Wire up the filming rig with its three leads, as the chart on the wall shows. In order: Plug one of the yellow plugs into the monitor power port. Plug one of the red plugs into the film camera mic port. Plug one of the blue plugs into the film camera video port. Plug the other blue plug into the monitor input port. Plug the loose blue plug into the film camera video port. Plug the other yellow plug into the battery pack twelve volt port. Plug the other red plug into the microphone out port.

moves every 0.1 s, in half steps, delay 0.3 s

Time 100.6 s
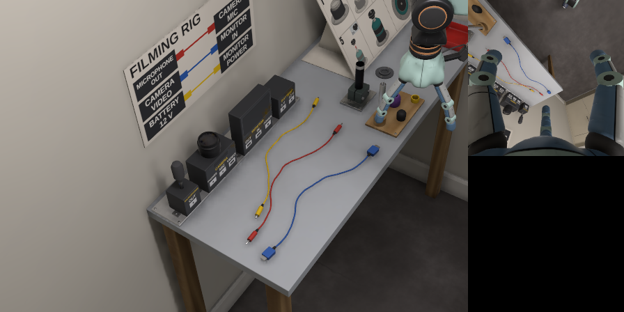C547 R574743503500600500476500403142t500418647i571541647m429541647e656655492

hold
B502498500
B506494500
B511489500
B517483500
B523477500
B527473500
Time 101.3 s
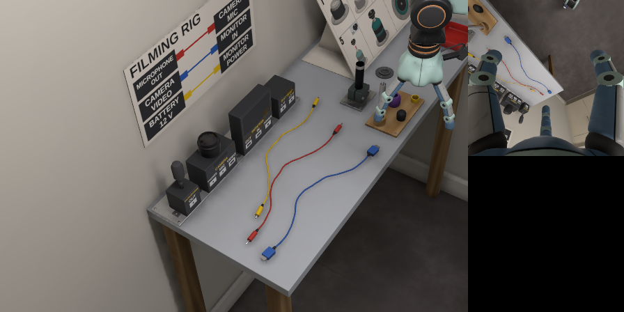C547 R572743506499600500476500403142t500418647i571541647m429541647e655655495

B530470499
B532467499
B535465500
B535465500
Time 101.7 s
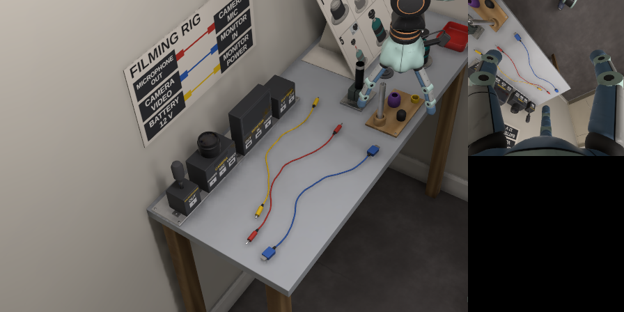C547 R563743522500600500476500403142t500418647i571541647m429541647e647655509

B535465500
B534466500
B532468500
B529471499
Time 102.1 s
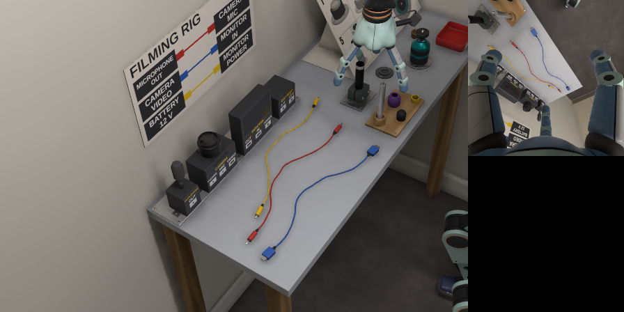C547 R553743539500600500476500403142t500418647i571541647m429541647e635655527

B525475499
B520480500
B514486500
B509491500
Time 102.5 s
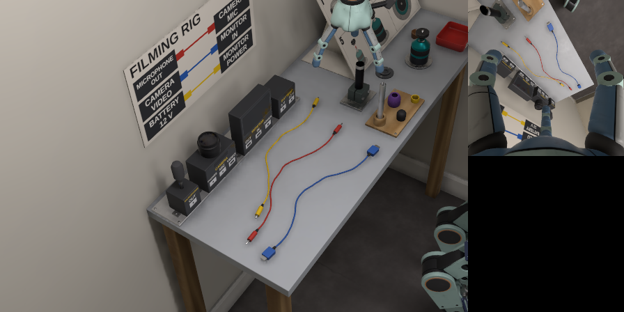C547 R543743555500600500476500403142t500418647i571541647m429541647e626655543

B504496500
hold
hold
hold
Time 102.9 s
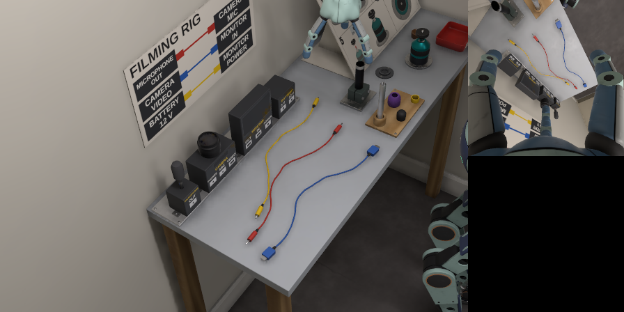C547 R540743561500600500476500403142t500418647i571541647m429541647e623655549

hold
hold
R494490487499496503500t500512500i490494500m510494500
R486486473502488506500
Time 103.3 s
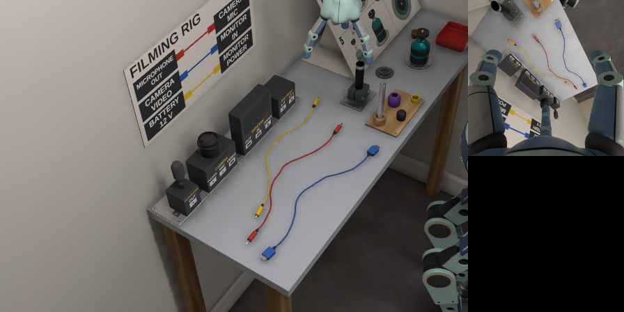C547 R540743560500600500476500403142t500418647i571541647m429541647e623655549

R481504462511472509500t500511500i491495500m509495500
R478526460520458508500t500507499i491495499m509495499
R479532466524452508500t500506500i491495500m509495500
R483528475524452510500t500505500i491495500m509495500
